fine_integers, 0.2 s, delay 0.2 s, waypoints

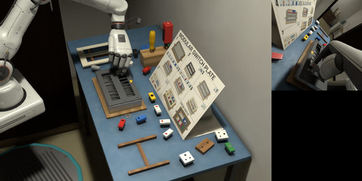R 581 -131 89, -20 4 -98, -36 -93 4, 4, tips 21 49 176, 23 86 178, 9 64 89, -15 61 80, -31 59 73. Base. Camera -160 -1231 1155, 45 59 -67, 79 -61 -1
58083,-13148,8895,30719,-5711,-3201,395,2122,4934,17597,2282,8550,17776,930,6368,8911,-1470,6094,7969,-3128,5933,7256,0,0,0

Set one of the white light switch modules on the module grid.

58100,-13130,8910,30764,-5679,-3332,554,2114,4824,17600,2261,8653,17775,926,6369,8899,-1461,6077,7971,-3016,5828,7324,1,2,0
